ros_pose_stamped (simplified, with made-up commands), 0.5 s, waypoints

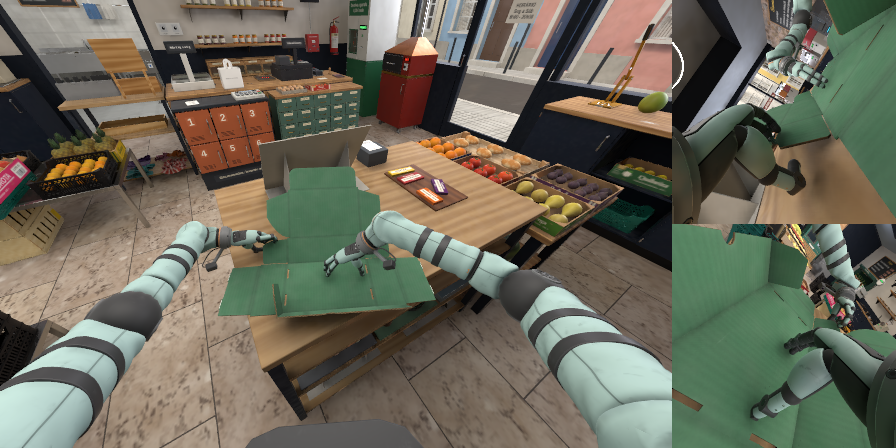R 508 -57 873, 0 2 -100, 6 100 2, 81, tips 13 -11 103, 18 89 104, 4 90 105. L 609 169 891, 26 -58 -77, 4 80 -60, 30, tips 13 -10 91, 13 -69 91, 5 -37 63. Base. Camera 125 -6 1417, 74 -5 -67, -6 -100 0
right_pose: {position: {x: 0.5076, y: -0.0570, z: 0.8735}, orientation: {x: 0.032, y: 0.999, z: 0.009, w: 0.001}}
right_gripper: {position: 0.0806}
right_thumb: {thumb_x: 0.0132, thumb_y: -0.0108, thumb_z: 0.1029}
right_index: {index_x: 0.0177, index_y: 0.0889, index_z: 0.1040}
right_middle: {middle_x: 0.0035, middle_y: 0.0900, middle_z: 0.1051}
left_pose: {position: {x: 0.6089, y: 0.1692, z: 0.8907}, orientation: {x: -0.022, y: 0.940, z: -0.314, w: 0.131}}
left_gripper: {position: 0.0300}
left_thumb: {thumb_x: 0.0131, thumb_y: -0.0101, thumb_z: 0.0907}
left_index: {index_x: 0.0129, index_y: -0.0687, index_z: 0.0910}
left_middle: {middle_x: 0.0049, middle_y: -0.0366, middle_z: 0.0625}
base: {forward: 0.0000, left: 0.0000, turn_left: 0.000}

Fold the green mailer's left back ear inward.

right_pose: {position: {x: 0.5069, y: -0.0576, z: 0.8689}, orientation: {x: 0.032, y: 0.999, z: -0.001, w: -0.001}}
right_thumb: {thumb_x: 0.0131, thumb_y: -0.0110, thumb_z: 0.1038}
right_index: {index_x: 0.0178, index_y: 0.0897, index_z: 0.1037}
right_middle: {middle_x: 0.0035, middle_y: 0.0876, middle_z: 0.1064}
left_pose: {position: {x: 0.5838, y: 0.1425, z: 0.9166}, orientation: {x: -0.029, y: 0.943, z: -0.299, w: 0.146}}
left_gripper: {position: 0.0301}
left_thumb: {thumb_x: 0.0130, thumb_y: -0.0098, thumb_z: 0.0904}
left_index: {index_x: 0.0126, index_y: -0.0689, index_z: 0.0907}
left_middle: {middle_x: 0.0047, middle_y: -0.0367, middle_z: 0.0623}
base: {forward: 0.0000, left: 0.0001, turn_left: 0.000}
